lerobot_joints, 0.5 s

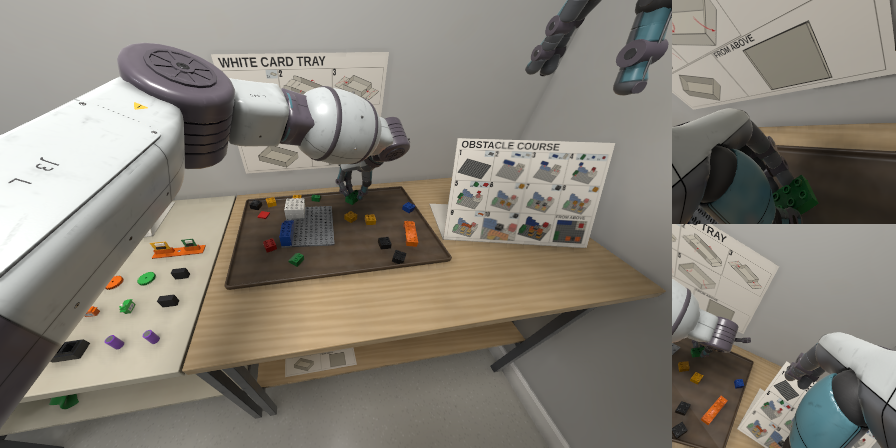R joints 134 63 -55 119 -94 106 -129, 601 -297 467, 0 0 -100, 100 0 0, 119, tips 21 -14 152, 30 130 154, 6 130 155. L joints 133 4 -117 67 75 -85 115, 913 -42 67, 1 0 -100, -63 -78 0, 26, tips 22 -34 153, 29 -80 154, 6 -80 155. Torso joints 348. Base. Head 2 41. Camera 245 2 505, 75 2 -66, 3 -100 0
{"right_j1.pos": 134.3, "right_j2.pos": 63.5, "right_j3.pos": -55.0, "right_j4.pos": 118.6, "right_j5.pos": -94.3, "right_j6.pos": 105.5, "right_j7.pos": -128.9, "right_grip.pos": 100, "right_thumb_x.pos": 21.3, "right_thumb_y.pos": -13.6, "right_thumb_z.pos": 151.9, "right_index_x.pos": 29.9, "right_index_y.pos": 129.6, "right_index_z.pos": 153.6, "right_middle_x.pos": 5.7, "right_middle_y.pos": 130.3, "right_middle_z.pos": 154.5, "left_j1.pos": 133.3, "left_j2.pos": 4.3, "left_j3.pos": -116.9, "left_j4.pos": 66.8, "left_j5.pos": 75.3, "left_j6.pos": -84.6, "left_j7.pos": 115.4, "left_grip.pos": 22, "left_thumb_x.pos": 21.9, "left_thumb_y.pos": -33.9, "left_thumb_z.pos": 153.2, "left_index_x.pos": 29.5, "left_index_y.pos": -80.2, "left_index_z.pos": 154.4, "left_middle_x.pos": 5.8, "left_middle_y.pos": -79.7, "left_middle_z.pos": 154.7, "t1.pos": 348.0, "forward.pos": 0.0, "left.pos": 0.0, "turn_left.pos": 0.0, "pan.pos": 1.8, "tilt.pos": 41.3}

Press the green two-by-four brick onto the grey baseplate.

{"right_j1.pos": 134.4, "right_j2.pos": 63.5, "right_j3.pos": -55.0, "right_j4.pos": 118.6, "right_j5.pos": -94.3, "right_j6.pos": 105.6, "right_j7.pos": -128.9, "right_grip.pos": 100, "right_thumb_x.pos": 21.2, "right_thumb_y.pos": -13.5, "right_thumb_z.pos": 151.9, "right_index_x.pos": 30.0, "right_index_y.pos": 129.5, "right_index_z.pos": 153.6, "right_middle_x.pos": 5.7, "right_middle_y.pos": 130.2, "right_middle_z.pos": 154.5, "left_j1.pos": 139.7, "left_j2.pos": 18.5, "left_j3.pos": -118.8, "left_j4.pos": 94.0, "left_j5.pos": 67.6, "left_j6.pos": -76.4, "left_j7.pos": 111.1, "left_grip.pos": 9, "left_thumb_x.pos": 23.8, "left_thumb_y.pos": -60.4, "left_thumb_z.pos": 145.2, "left_index_x.pos": 29.4, "left_index_y.pos": -64.3, "left_index_z.pos": 149.5, "left_middle_x.pos": 5.9, "left_middle_y.pos": -68.7, "left_middle_z.pos": 150.7, "t1.pos": 347.8, "forward.pos": 0.0, "left.pos": 0.2, "turn_left.pos": 0.0, "pan.pos": 1.8, "tilt.pos": 41.3}
